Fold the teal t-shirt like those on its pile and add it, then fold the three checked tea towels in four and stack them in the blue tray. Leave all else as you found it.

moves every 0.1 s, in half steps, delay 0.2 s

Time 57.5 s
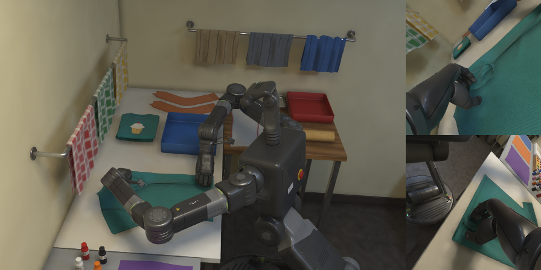C533 R519800620502597524494524403038t515520624i521573625m504573625r488574622l472576609e550739702 L432800602497597525489524404039t515480625i521426625m504427625r488426622l472424609e475756507

R501502492479500502500 L515500497480500500500
R501502486477500502500 L514502488478498500500
R501502472477500502500 L513500474477498502500
R500502457480500500500 L510502457480500500500
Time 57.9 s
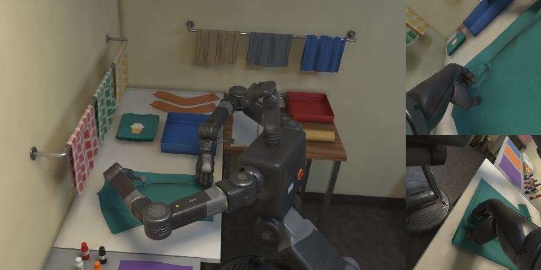C533 R519801619501599511494511401038t515520624i521573625m504573625r488574622l472576609e554744705 L434801601497599512490511401039t515480625i521426625m504427625r488426622l472424609e474753508

R500502447486500501500e475512479 L506500446486500501500
R498500445 L499498443492500500500
R500496447 L497494442
R500490447 L496488444500502500500
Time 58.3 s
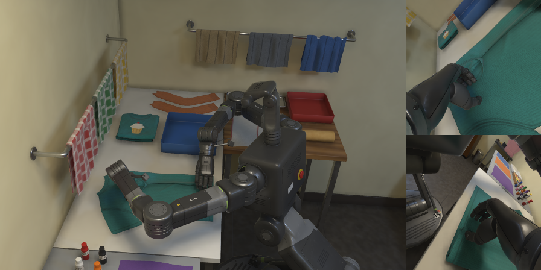C533 R518802610500600498494498400038t515520624i521573625m504573625r488574622l472576609e552750704 L436802593496600498490498400039t515480625i521426625m504427625r488426622l472424609e475751506

R499480451500502500500 L497476449502502502500
R500468455502504500500 L496464455504504503500
R501460460504504501500 L498456457504504503500
R503460460504504501500 L498456457504504503500
